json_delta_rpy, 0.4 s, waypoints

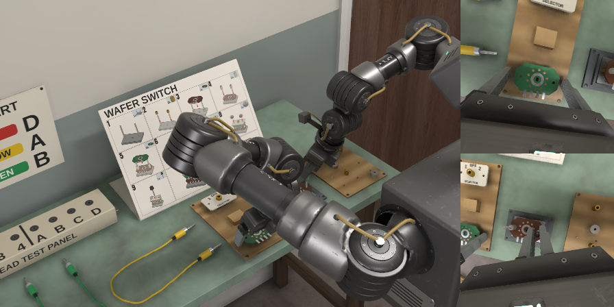R 549 -29 79, 40 16 -90, 39 -92 0, 11. L 501 173 27, 42 0 -91, 0 -100 0, 100. Base. Camera -419 842 1120, 67 -44 -60, -58 -81 -6

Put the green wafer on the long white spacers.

{"right": {"position": {"x": 0.2, "y": 0.5, "z": -25.9}, "rotation": {"roll": 0.1, "pitch": -0.1, "yaw": -0.2}, "grip": 0.07}, "left": {"position": {"x": 0.1, "y": 0.1, "z": 0.1}, "grip": 0.69}, "base": {"forward": 0.1, "left": 0.0, "turn_left": 0.1}}
